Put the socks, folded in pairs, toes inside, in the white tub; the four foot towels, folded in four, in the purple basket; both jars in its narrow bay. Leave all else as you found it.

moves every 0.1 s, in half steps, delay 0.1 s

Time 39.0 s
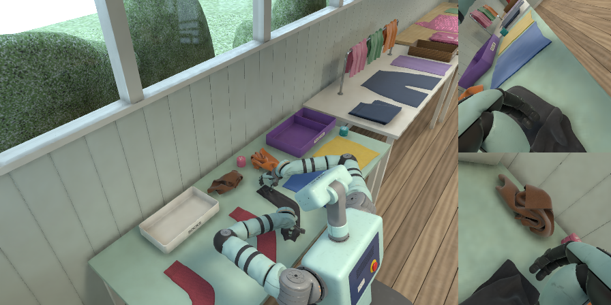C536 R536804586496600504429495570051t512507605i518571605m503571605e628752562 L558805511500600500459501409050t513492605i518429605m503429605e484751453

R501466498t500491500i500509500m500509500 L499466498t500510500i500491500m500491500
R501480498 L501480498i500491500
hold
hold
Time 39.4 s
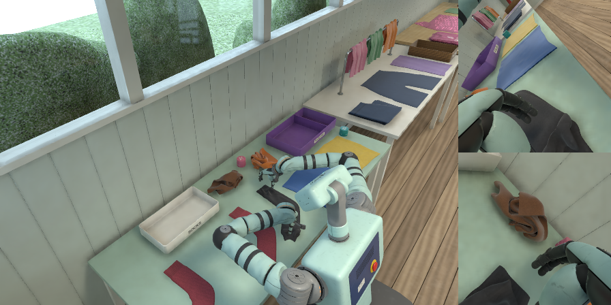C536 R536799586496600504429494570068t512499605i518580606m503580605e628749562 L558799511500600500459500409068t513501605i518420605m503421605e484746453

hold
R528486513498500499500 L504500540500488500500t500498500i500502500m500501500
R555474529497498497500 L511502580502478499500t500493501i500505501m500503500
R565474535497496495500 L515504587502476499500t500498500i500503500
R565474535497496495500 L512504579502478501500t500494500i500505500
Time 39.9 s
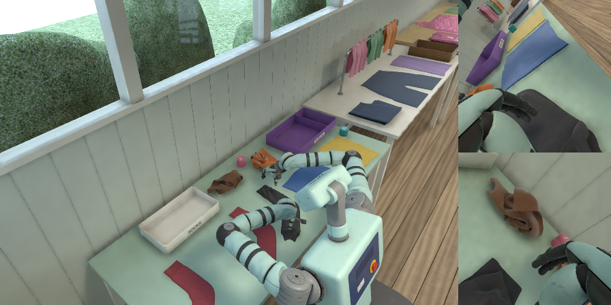C536 R542796590497600503428496570070t512498604i518581605m503581605e633746561 L559799520501600500467500406066t513500605i518422605m503421605e489746458

R562474531497496497500 L509506568504480501500t501483500i500512500m500506500
R560474530498494499500 L508508556504482499500t500499500i500501500m500501500
R562474531500490500500 L510510545504486499500t500504499i500496500
R562474531500488500500 L510514539504488501500
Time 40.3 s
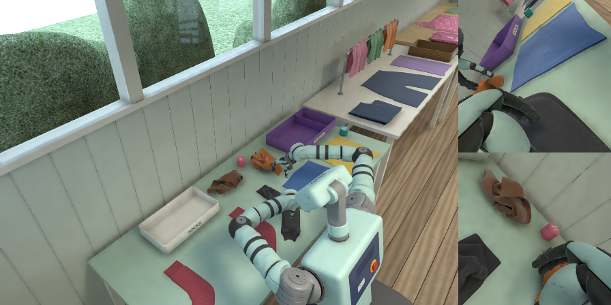C536 R556791598500600500425500567070t512498604i518581605m503581605e643739557 L561801536501600501482501402049t513489605i518430606m503425605e500747465

R562472531499486498500 L509520535504488501500
R560474530500484500500 L508522529504488499500t500502500
R554480525500484500500 L505522519504492499500
R547482521500486500500 L503522512504496501500
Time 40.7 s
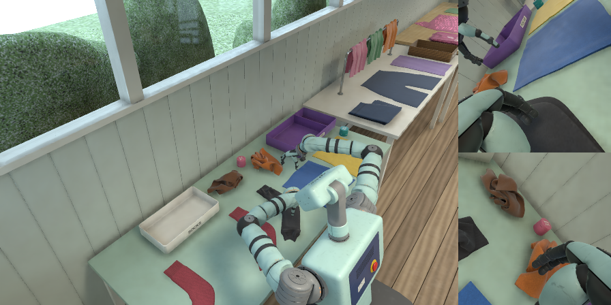C536 R570785605499600500419499558070t512498604i518581605m503581605e651734553 L563805544501600502491502400061t513497604i518424605m503424605e507751469

R538488517499488498500 L502520506502498499500
R531492515499490498500 L500516500
R526494512500490500500 L499516498
R521494509502492499500 L501514498
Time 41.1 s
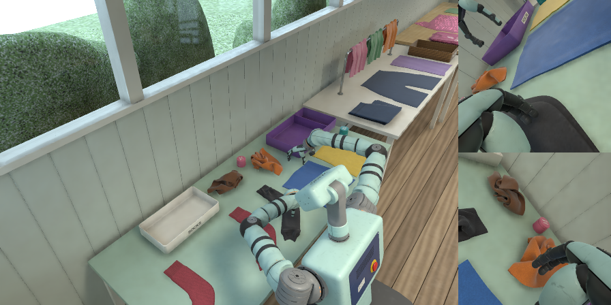C536 R578782609500600500414500551070t512498604i518581605m503581605e654732551 L564809546501600503493503400062t513498604i518424605m503424605e509754470

R517496508502494499500 L501514496
R514498505500494500500 L499512496
L499506498
hold
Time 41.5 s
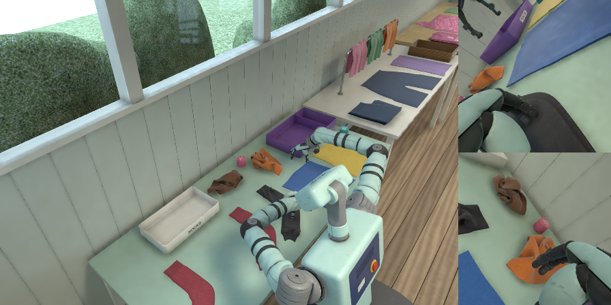C536 R583781612500600500411500545070t512498604i518581605m503581605e654731551 L564812546501600504493504400062t513498604i518423605m503424605e509756469

R499500498
hold
Lt500497500i500502500m500503500
Lt500492500i500504500
Lt501477499i500514500m500508500
Lt502465494i499522498m501512499
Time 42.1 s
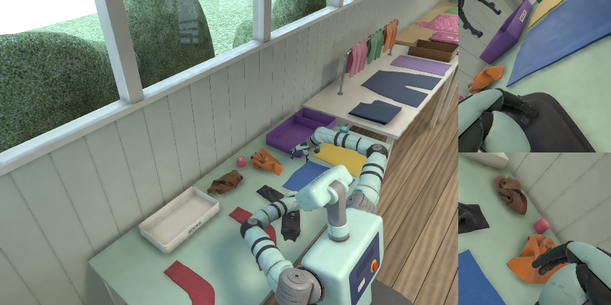C536 R583781612500600500411500545070t512498604i518581605m503581605e654732551 L564812546501600503493503400060t513497604i518424605m503425605e509756469

Lt502468493i499520497m501512498
Lt501481495i500514497m500512498
Lt500498500i500506499m500509500
Lt499505503i500501501
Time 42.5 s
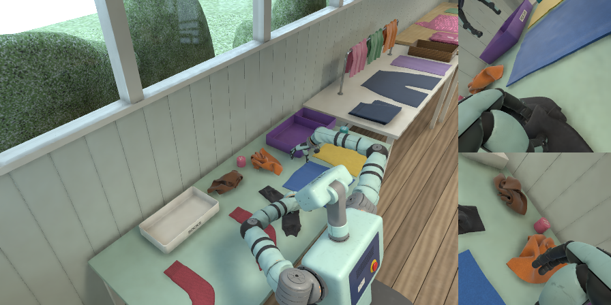C536 R583782612500600500411500545070t512498604i518581605m503581605e654732551 L564813546501600503493504400009t514464599i517446603m504439603e509756469

Lt499507503i500499501m500502501
L499502498t499513503i500493501m500495501
Lt499519503i501487501m500490501
Lt500520502i501486501m500489501
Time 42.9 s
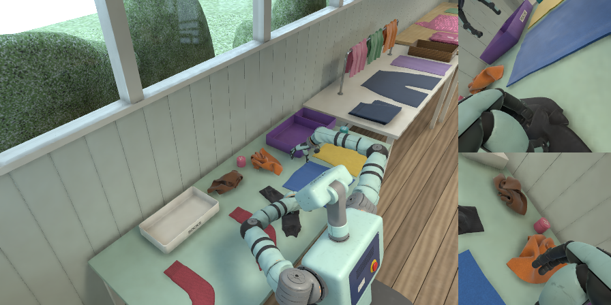C536 R583781612500600500411500545070t512498604i518581605m503581605e654732551 L564812546501600504493504400013t513470602i517446604m504443604e509756469

Lt500518501i501488500m500490500
Lt500515500i500491500m500493500
Lt500512500m500495500
Lt500510500
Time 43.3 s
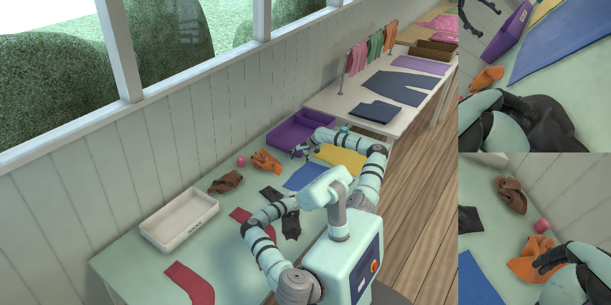C536 R583781612500600500411500545070t512498604i518581605m503581605e654732551 L564812546501600504493504400042t513486604i518432605m504432605e509756469

Lt500499500i500500501m500499500
Lt501482499i500510500m500505500
Lt502466493i499521497m500511498
Lt505455484i499529493m500515497
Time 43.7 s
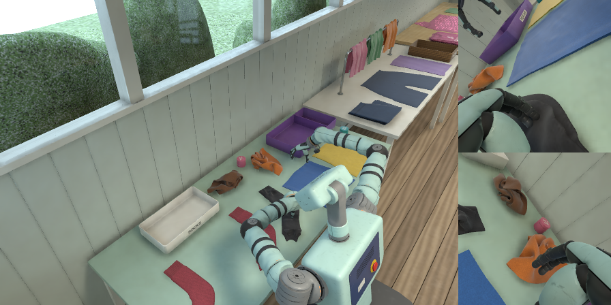C536 R583781612500600500411500545070t512498604i518581605m503581605e654732551 L564812546501600503493503400048t512490604i518430606m504430605e509756469

Lt504464483i499525492m500515496
Lt502483492i500514495m500511498
Lt501494498i500510497m500506500
Lt500499501i500506499m500502501
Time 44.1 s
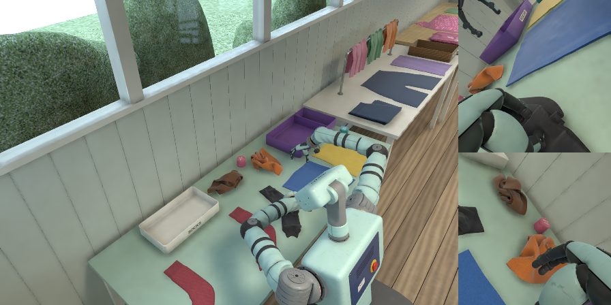C536 R583781612500600500411500545070t512498604i518581605m503581605e654732551 L564813546501600504493504400002t514460598i517447603m503444602e509756469

Lt500501501i500505499
L501502498t499509504i500500501m500498501
Lt499517504i501494501m500495501
Lt499519504i501492501m500494501
Lt499517502i501491501m500494501
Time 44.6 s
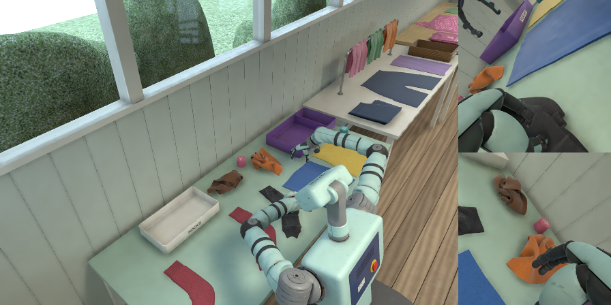C536 R583781612500600500411500545070t512498604i518581605m503581605e654732551 L564813546501600504493504400010t513468602i517447604m503444604e509756469

Lt499514502i500493501m500496501
Lt499512501i500495501m500497501
Lt500510501i500496501
hold
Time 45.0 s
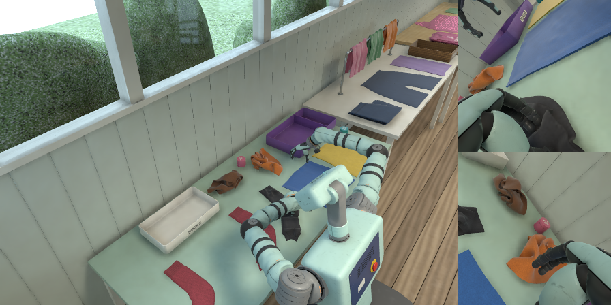C536 R583781612500600500411500545070t512498604i518581605m503581605e654732551 L564812546501600504493504400031t512482604i518438605m503438605e510756469

Lt500500501i500501500
Lt501483497i500511498m500505499
Lt503468490i499521494m500511497
Lt505459480i499527489m500515494
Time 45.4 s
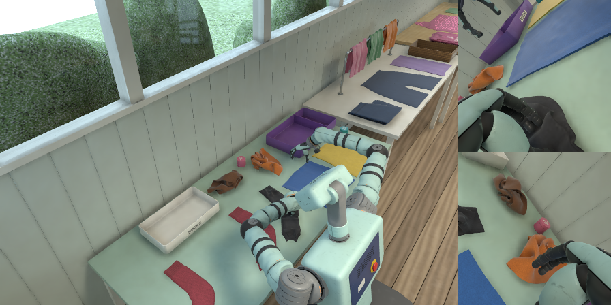C536 R583781612500600500411500545070t512498604i518581605m503581605e654732551 L564812546501600503493503400024t512478604i518443605m503440605e510756470

Lt505469483i499522490m500514495
Lt503482491i500515494m500508498
Lt502488495i499511497m501505500
Lt501492497i498509498m501504500
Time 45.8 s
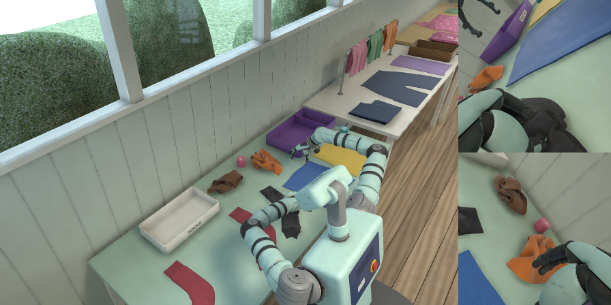C536 R583781612500600500411500545070t512498604i518581605m503581605e654732551 L564813546501600504493504400002t514464600i519450603m503448603e509756469

Lt500495499i498507499m500503500
Lm500503500
Lt500495499i500506498
Lt501492498i500508497m500504499
Lt502484493i500513494m500507497
Lt503478488i499518492m500509496
Lt504470481i499523488m501513494
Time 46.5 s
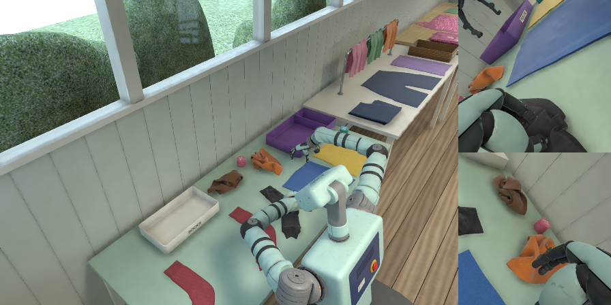C536 R583781612500600500411500545070t512498604i518581605m503581605e654732551 L564812546501600504493504400002t514465602i518451604m503449604e509756469

Lt504470480i497524487
L499504498t504469480m501513494
Li498525487
Lm501513494
Li498526486
L499504498t504469479m500514493
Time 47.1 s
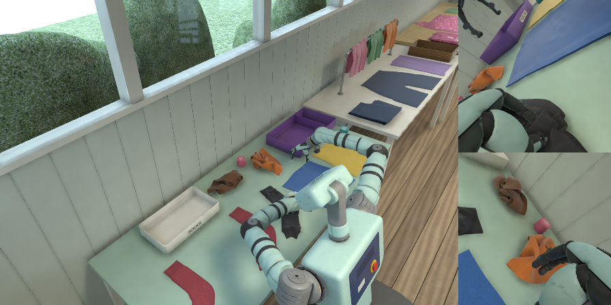C536 R583781612500600500411500545070t512498604i518581605m503581605e654732551 L564812546501600504492504400001t514464602i518450605m504450605e509756469

hold
hold
Lt505468479
Li499527486
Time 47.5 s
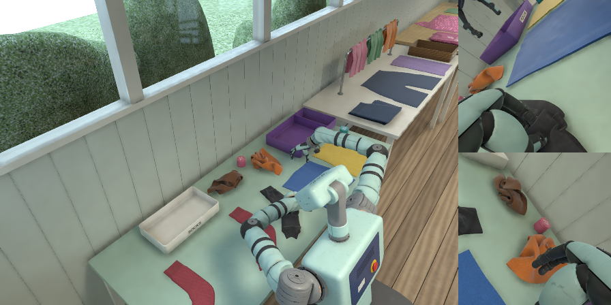C536 R583781612500600500411500545070t512498604i518581605m503581605e654732551 L564812546501600504492504400000t514464602i517450605m501452604e509756469

L499500498
L496478501504498501500
L495452503506498500500i499528485m504513494
L495440505508500500500t505467478
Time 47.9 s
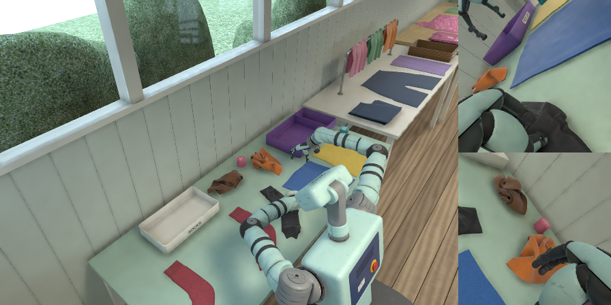C536 R583782612500600500411500545070t512498604i518581605m503581605e654732551 L563809547500600506493506400000t514464602i517450605m501452604e509755469

L493438506510500499500
L492440508510500499500m498514493
L490440511510500499500
L491442513510500499500
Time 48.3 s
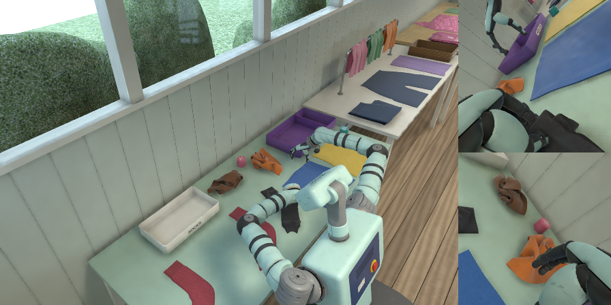C536 R583781612500600500411500545070t512498604i518581605m503581605e654732551 L562795549501599513493513401000t514464602i518451605m503452605e506749469

L489442515512498499500t505466477i498528484
L488440516512498499500i498529484e495470497
L488442518512496499500
L487442522515494500500
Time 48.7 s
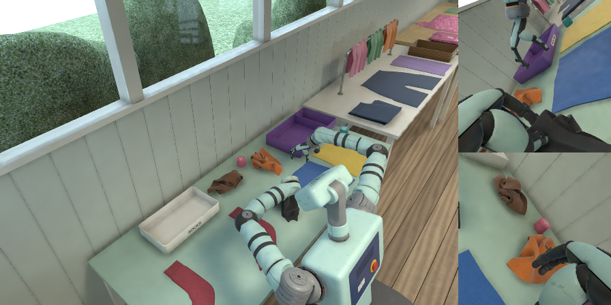C536 R583781612500600500411500545070t512498604i518581605m503581605e654731551 L559783553501598520494520402000t515463602i518451605m501457603e505743468

L485442522516494500500t504466477
L483442523516494500500m503509495
L486444524514494498500
L488446524515494500500t504466477i497530483m502510494
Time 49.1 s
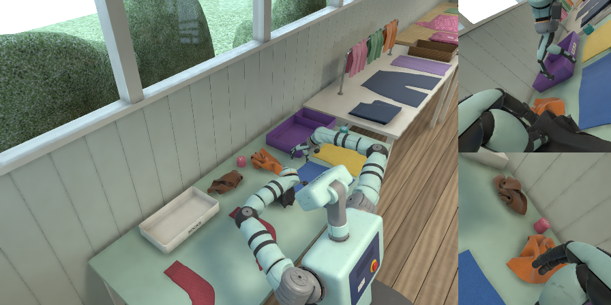C536 R583781612500600500411500545070t512498604i518581605m503581605e654731551 L556769560500595532499532405000t515463602i518450606m503457604e505738468

L490448523515494500500
L488448526515494500500
L488452526513494501500
L493472514508496500500
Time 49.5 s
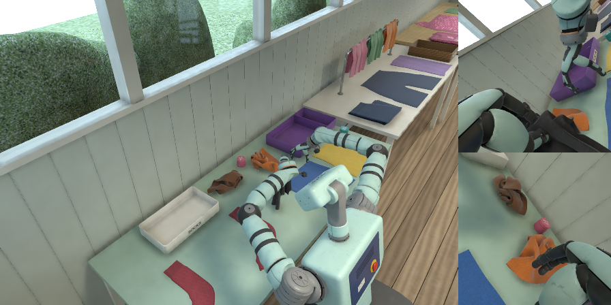C536 R583781612500600500411500545070t512498604i518581605m503581605e654731551 L553757566499591542503542409000t517463603i519450606m507456604e507734468

L498490501
hold
hold
hold
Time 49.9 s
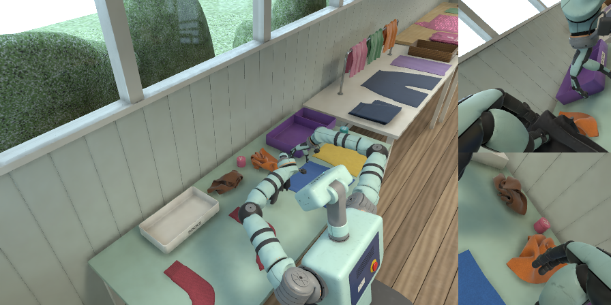C536 R583781612500600500411500545070t512498604i518581605m503581605e654731551 L552754568498590544505544410000t517463603i519450606m507456604e508733469

hold
hold
hold
hold
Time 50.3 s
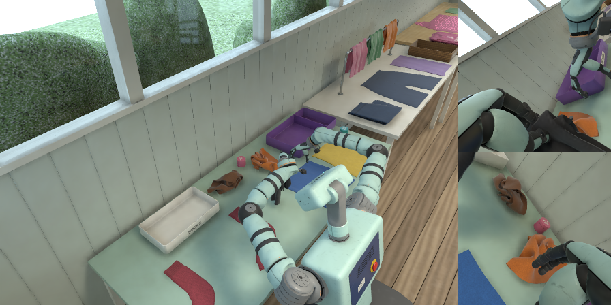C536 R583781612500600500411500545070t512498604i518581605m503581605e654731551 L552755568498590544505544410000t517463603i519450606m507456604e508733469

L501500498
hold
hold
hold
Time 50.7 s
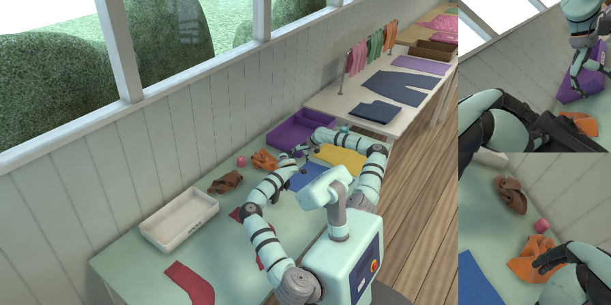C536 R583781612500600500411500545070t512498604i518581605m503581605e654731551 L552755568498590544505544410000t517463603i519450606m507456604e508733469

hold
hold
hold
hold
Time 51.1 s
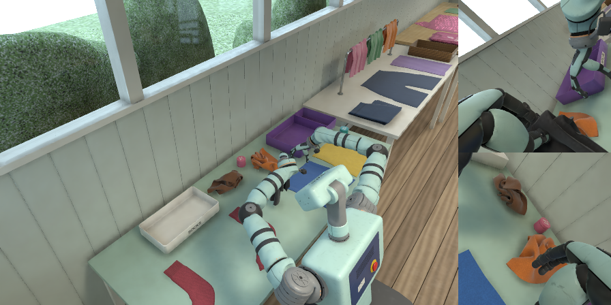C536 R583781612500600500411500545070t512498604i518581605m503581605e654731551 L552755568498590544505544410000t517463603i519450606m507456604e508733469

hold
hold
hold
hold
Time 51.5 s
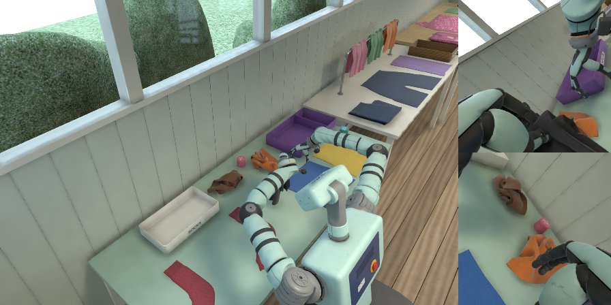C536 R583781612500600500411500545070t512498604i518581605m503581605e654731551 L552755568498590544505544410000t517463603i519450606m507456604e508733469

hold
hold
hold
hold
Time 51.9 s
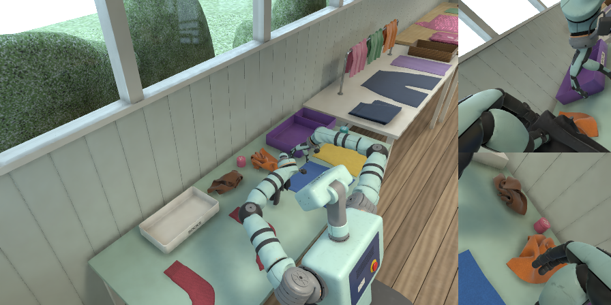C536 R583781612500600500411500545070t512498604i518581605m503581605e654731551 L552755568498590544505544410000t517463603i519450606m507456604e508733469

hold
hold
hold
hold
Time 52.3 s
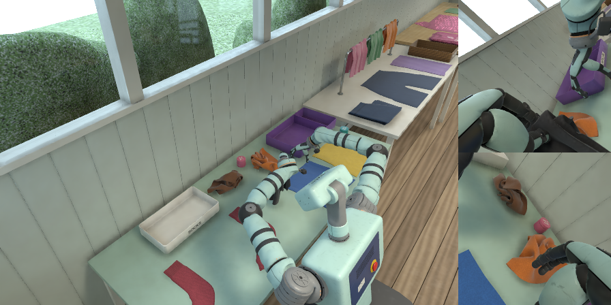C536 R583781612500600500411500545070t512498604i518581605m503581605e654731551 L552755568498590544505544410000t517463603i519450606m507456604e508733469

L501512473500498500500e483496492
L503524450
L504528443498498501500
L504532445496498501500
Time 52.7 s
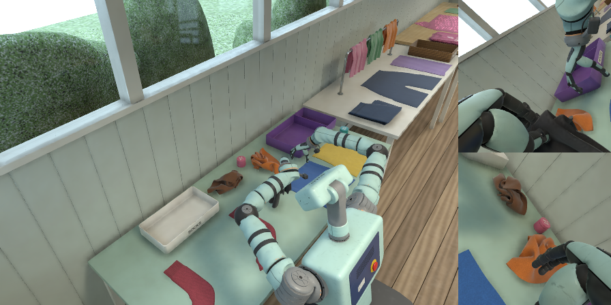C536 R583781612500600500411500545070t512498604i518581605m503581605e654731551 L553757563498590544505544410000t517463603i519450606m507456604e505733467

L503534448496498499500
L503536448
L503538450496500499500
L506542451494500500500
